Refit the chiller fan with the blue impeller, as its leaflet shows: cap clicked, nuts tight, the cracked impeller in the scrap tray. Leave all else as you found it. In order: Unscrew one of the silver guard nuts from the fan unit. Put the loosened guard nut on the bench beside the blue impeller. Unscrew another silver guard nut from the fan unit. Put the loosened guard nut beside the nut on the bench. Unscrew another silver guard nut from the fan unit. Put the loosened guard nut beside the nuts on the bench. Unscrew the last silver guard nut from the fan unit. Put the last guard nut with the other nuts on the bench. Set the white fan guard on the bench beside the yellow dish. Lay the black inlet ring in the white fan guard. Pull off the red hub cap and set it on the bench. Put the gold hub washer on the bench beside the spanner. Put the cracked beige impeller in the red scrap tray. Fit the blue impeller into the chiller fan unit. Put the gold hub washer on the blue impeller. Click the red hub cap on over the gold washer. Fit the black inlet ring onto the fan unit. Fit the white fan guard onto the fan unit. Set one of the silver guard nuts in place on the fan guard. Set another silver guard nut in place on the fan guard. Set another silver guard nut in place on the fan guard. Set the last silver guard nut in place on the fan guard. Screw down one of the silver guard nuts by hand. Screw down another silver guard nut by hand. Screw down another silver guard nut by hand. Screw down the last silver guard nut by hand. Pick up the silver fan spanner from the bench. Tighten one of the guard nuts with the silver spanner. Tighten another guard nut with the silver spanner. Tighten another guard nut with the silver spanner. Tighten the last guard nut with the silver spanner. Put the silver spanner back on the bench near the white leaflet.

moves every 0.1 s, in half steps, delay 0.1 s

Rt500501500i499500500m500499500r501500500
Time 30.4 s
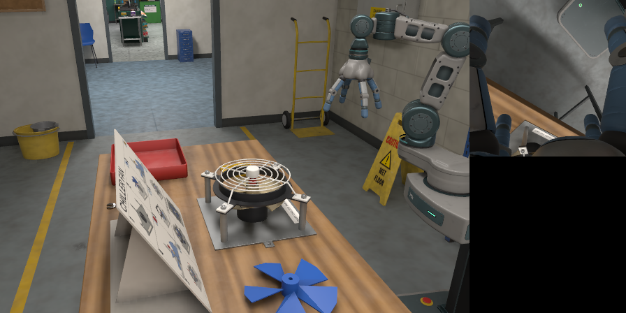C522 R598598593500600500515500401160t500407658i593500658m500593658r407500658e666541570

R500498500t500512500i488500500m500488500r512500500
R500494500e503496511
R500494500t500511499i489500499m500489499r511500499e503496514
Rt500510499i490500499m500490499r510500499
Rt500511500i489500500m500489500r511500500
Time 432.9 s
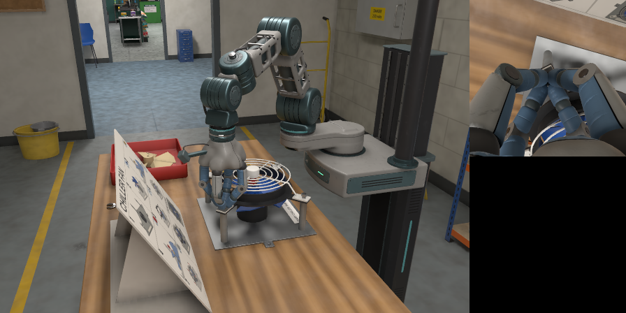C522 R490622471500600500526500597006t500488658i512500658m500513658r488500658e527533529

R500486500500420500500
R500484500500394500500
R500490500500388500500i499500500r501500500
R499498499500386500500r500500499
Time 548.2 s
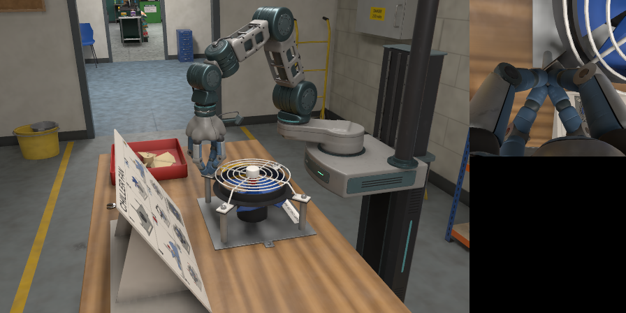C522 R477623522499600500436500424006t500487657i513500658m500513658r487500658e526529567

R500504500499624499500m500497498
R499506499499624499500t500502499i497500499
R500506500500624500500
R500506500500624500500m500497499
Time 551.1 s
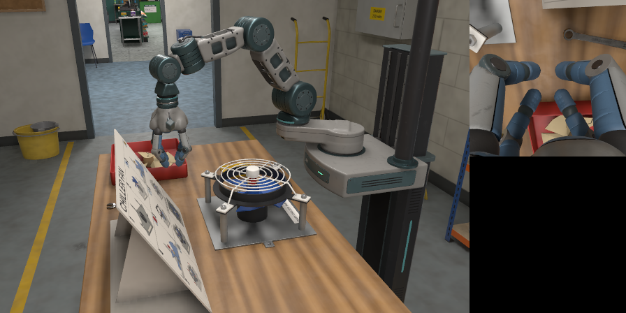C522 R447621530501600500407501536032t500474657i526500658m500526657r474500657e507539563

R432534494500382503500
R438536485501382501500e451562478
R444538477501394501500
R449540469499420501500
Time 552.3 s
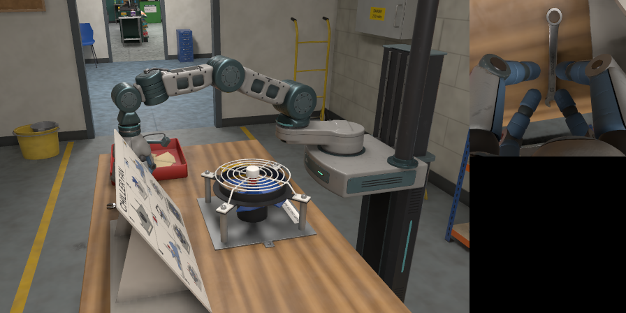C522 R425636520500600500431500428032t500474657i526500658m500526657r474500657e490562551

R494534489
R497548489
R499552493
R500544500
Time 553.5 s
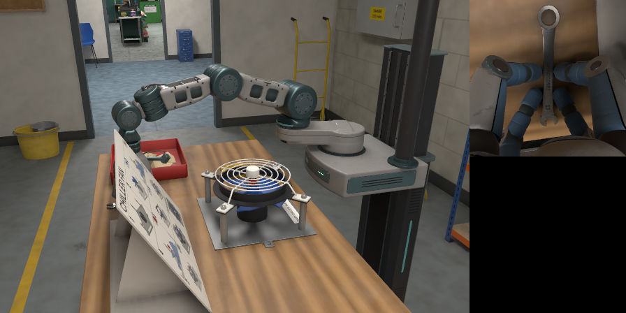C522 R425648518500600500431500428025t500478657i523500657m500522657r478500657e488568548

Rt500504500i496500500m500496500r504500500
Rt500504500i496500500m500496500r504500500
Rt500504500i496500500m500496500r504500500
Rt500504500i496500500m500496500r504500500
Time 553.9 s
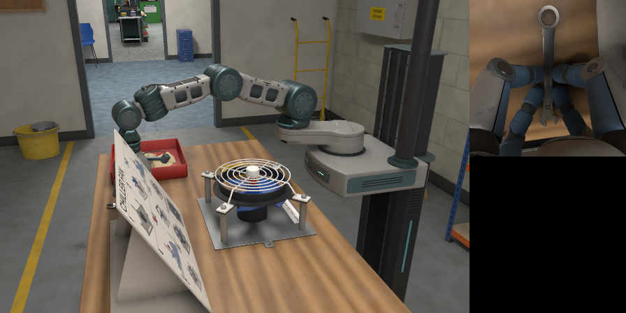C522 R425648518500600500431500428018t500481657i520500657m500519657r481500657e488567548

R500512500t500499500i496500500m500501500r504500500
Rt500501500i499500500m500499500r501500500
Rt500506497i491500496m500491496r509500496
Rt500506498i492500496m500491496r508500496
Rt500505498r508500496
Rt500504498i493500496m500493496r507500496
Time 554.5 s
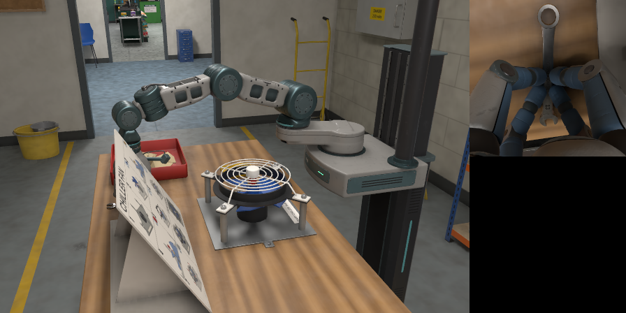C522 R424648518499600500431500428011t500485656i516500656m500515656r485500656e488567548

Rt500505498i493500497m500492497r508500497
Ri492500497m500491496r509500496
Rt500506497i491500496m500490495r510500495
Rt500506497i490500495m500489494r511500494
R500508500i489500494m500487493r512500493
R500506500t500507496i488500493r514500492
Rt500508496i486500493m500485492r515500492
Rt500509495i485500492m500484491r516500491
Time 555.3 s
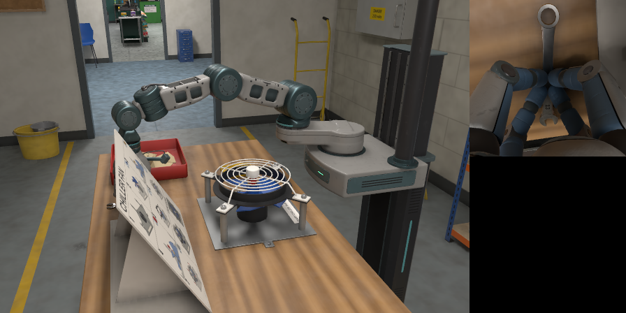C522 R424648518500600500431500428008t500487655i514500655m500514656r486500656e488568548

hold
Rt500510494i483500490m500482489r518500489
hold
R503492503t500512494i481500489m500480488r520500488
R506468509t500513493i480500488m500479487r521500487
R513434521i479500487m500478486r522500486
R527408536e528438540
R545398546
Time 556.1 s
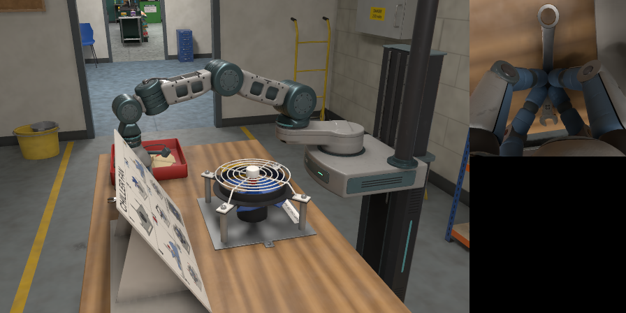C522 R426641520500600500431500428008t500487655i514500655m500514656r486500656e490562551

R562396546500502500500
R579400532500510497500
R595406513500520497500
R603422491500528497500
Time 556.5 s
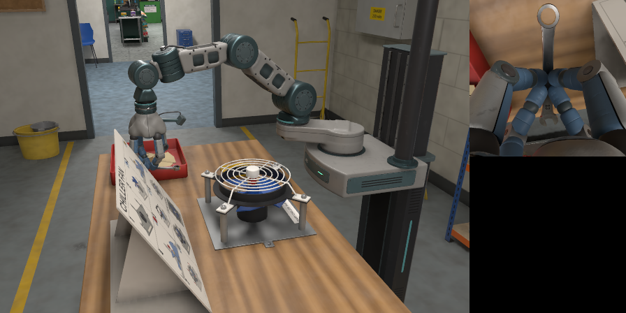C522 R438620529499600500428499430008t500487655i514500655m500514656r486500656e502545562

R611438467501530499500
R611454444501530499500
R608468427500530497500
R601478414500532497500
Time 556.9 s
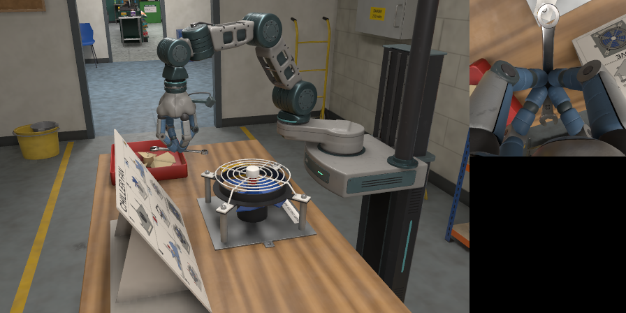C522 R460606523499600500415499447008t500487655i514500655m500514656r486500656e519532565

R593484403500532497500
R586490393500530497500e519502453
R577494390500530497500e512508444
R570498389500530500500e509510432
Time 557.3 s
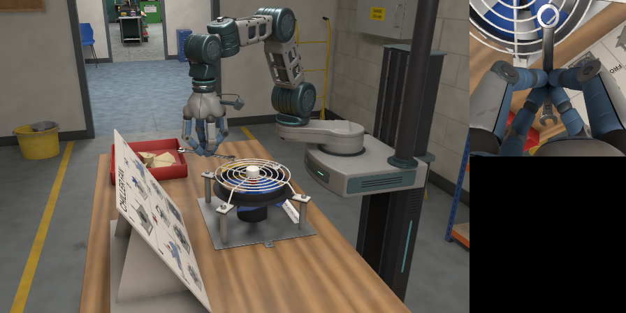C522 R480603503500600500405500468008t500487655i514500655m500514656r486500656e527529558

R564502383500530500500
R563504382499530499500
R562506383499530499500
R563516387499524501500
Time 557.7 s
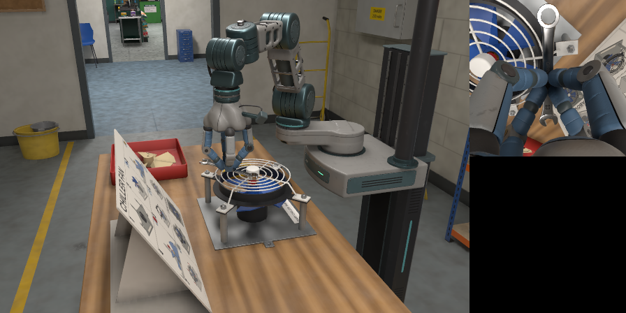C522 R495603479500600501401500490008t500487655i514500655m500514656r486500656e528532542

R563532393499516501500
R550552417499510501500
R529572452
R511574480
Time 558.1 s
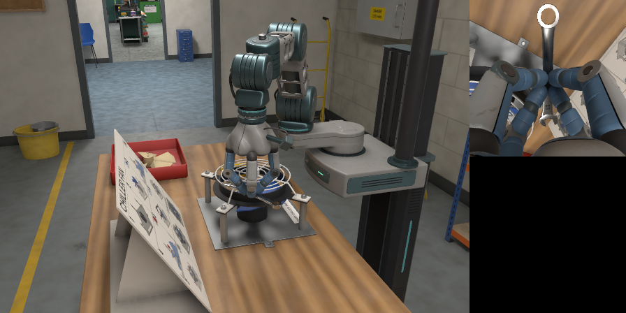C522 R508612455500600501400500504008t500487655i514500655m500514656r486500656e532539522

R503560497
R499538501
hold
hold
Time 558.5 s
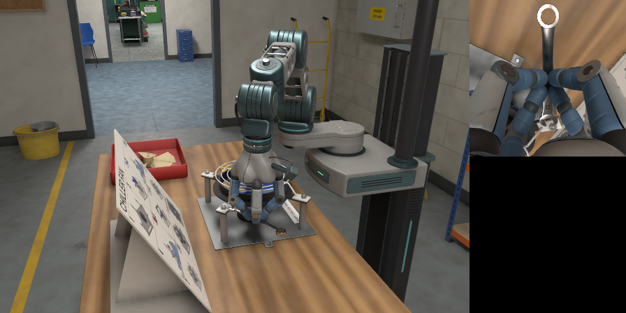C522 R509623454500600500400500504008t500487655i514500655m500514656r486500656e531541520

hold
R501500501
R503500506499494499500
R515500530499462499500e501494530
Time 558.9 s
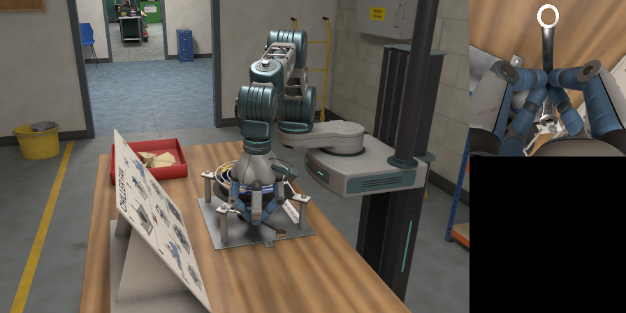C522 R509623454500600500400500502008t500487655i514500655m500514656r486500656e531540521

R522502554500434500500
R514500545500450500500
R496500518
R486502503501496499500
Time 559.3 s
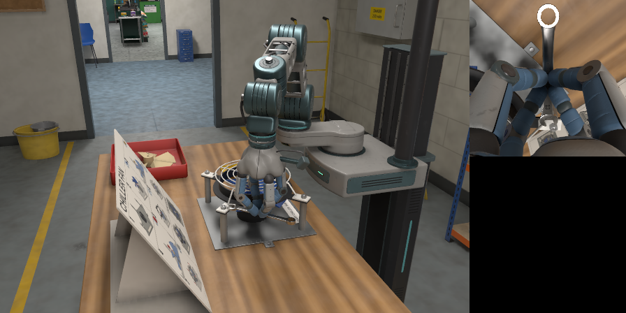C522 R512623462500600499404500470008t500487655i514500655m500514656r486500656e532538529

R483500503501500499500
R483498503500506500500
R482500496500514500500
R477500491500524500500
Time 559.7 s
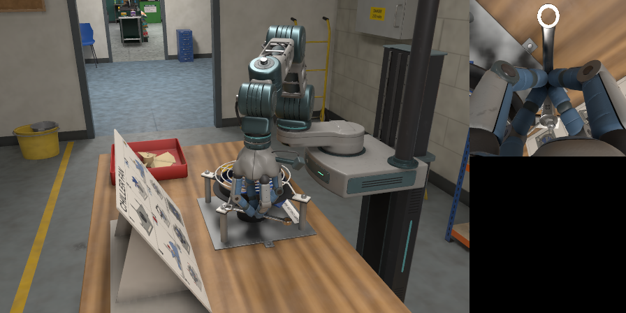C522 R510623462501600500404501473008t500487655i514500655m500514656r486500656e531539528

R476500487500530500500
R477496494501522501500
hold
hold
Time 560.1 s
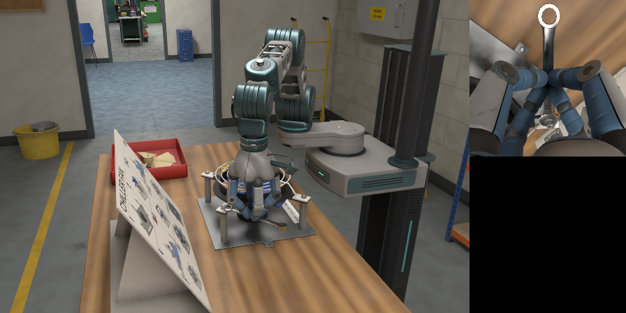C522 R508623459501600500401501487008t500487655i514500655m500514656r486500656e530540525

hold
R501496516500486503500
R517496520500472503500
R525496517500474503500
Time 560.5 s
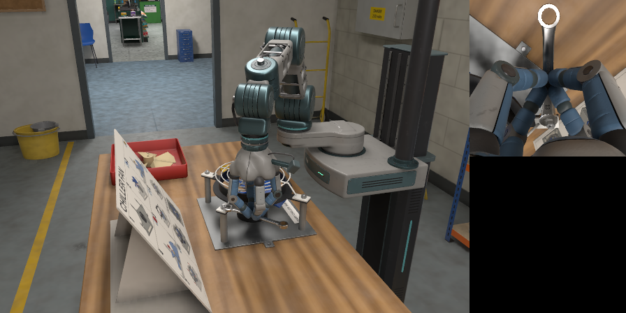C522 R509623460501600499402501480008t500487655i514500655m500514656r486500656e530539526

R530502504501486501500
R523504500
R510496499500498500500
R503492500
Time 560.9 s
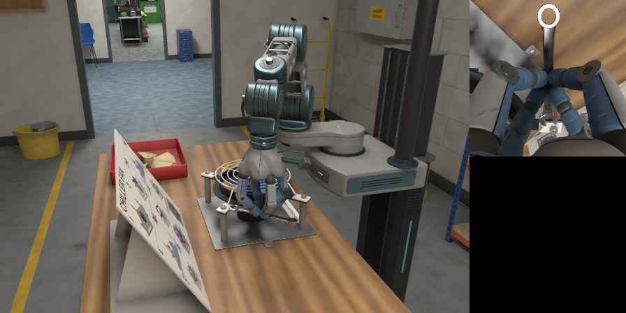C522 R513623462500600500404500471008t500487655i514500655m500514656r486500656e533537529

hold
hold
hold
R499500501
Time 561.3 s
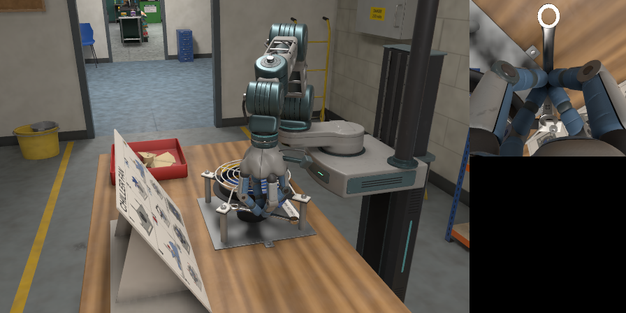C522 R514622462500600500405500470008t500487655i514500655m500514656r486500656e533537529

R497508503
R497510503
hold
hold
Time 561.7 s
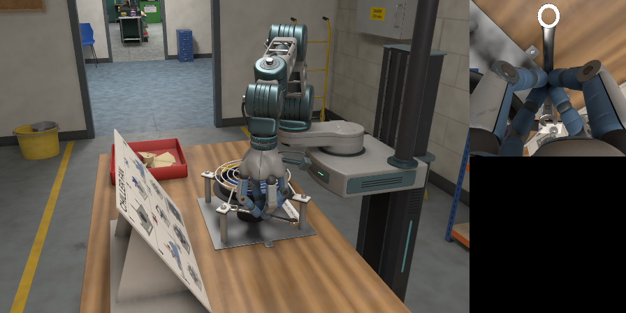C522 R513624462500600500405500470008t500487655i514500655m500514656r486500656e533538528

R482498470500538500500
R459496445501576501500
R445498439501590501500
R444500454500584500500
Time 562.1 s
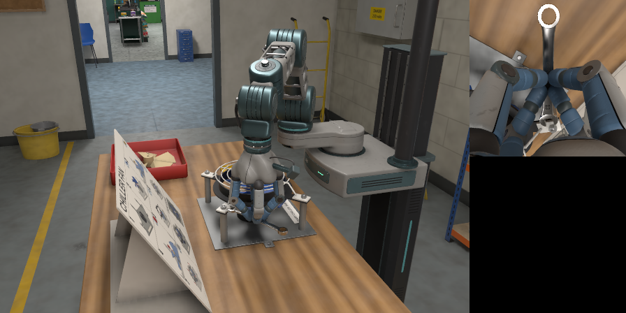C522 R506623453500600501401500513008t500487655i514500655m500514656r486500656e530542519

R461498480499554501500
R479498498499520501500
R490498510e493504513
R490498515499500501500
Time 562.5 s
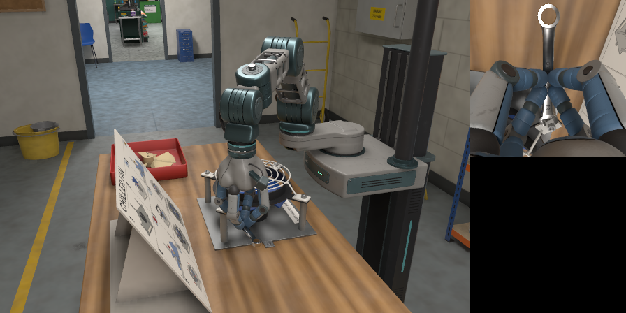C522 R500623451500600500407500537008t500487655i514500655m500514656r486500656e528545516

R484500513500508500500
R482500507500518500500
R475502505500526500500
R476502501500528500500
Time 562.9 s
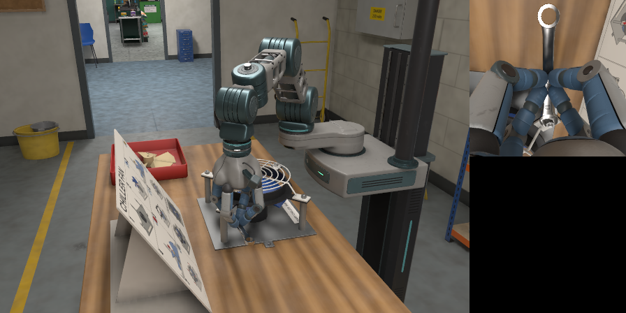C522 R497623452500600500412500547008t500487655i514500655m500514656r486500656e526545517

R487500498500518500500
hold
hold
R500500500500500500500
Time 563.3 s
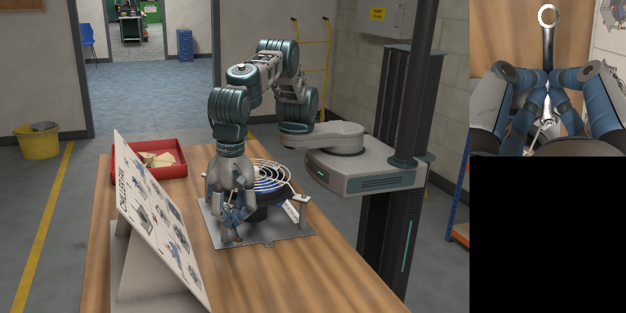C522 R495623452500600500416500554008t500487655i514500655m500514656r486500656e525546517

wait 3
R500498500
R501496499
R501494499
hold
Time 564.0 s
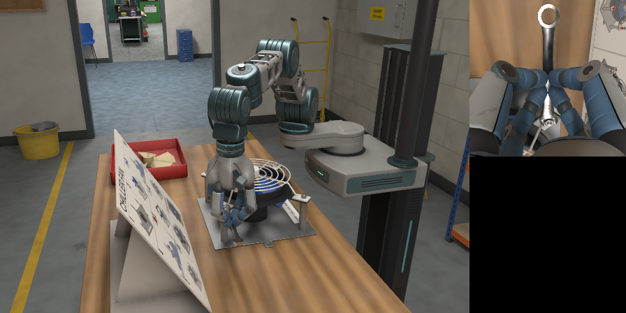C522 R495623452500600500416500554008t500487655i514500655m500514656r486500656e525546516

hold
hold
R479500498500530500500
R459500498500560500500
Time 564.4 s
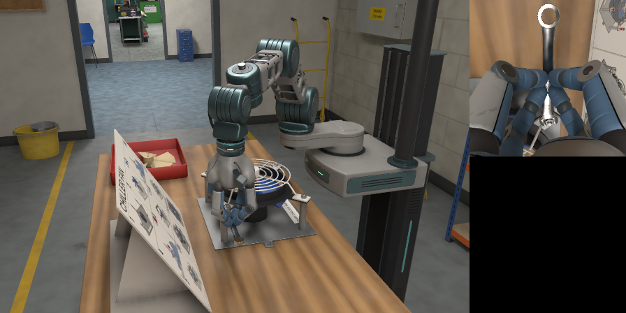C522 R494623452500600500420500561008t500487655i514500655m500514656r486500656e524546516

R449500502500574500500
R453498507500568500500
R473498507500542500500
R490500504501516501500
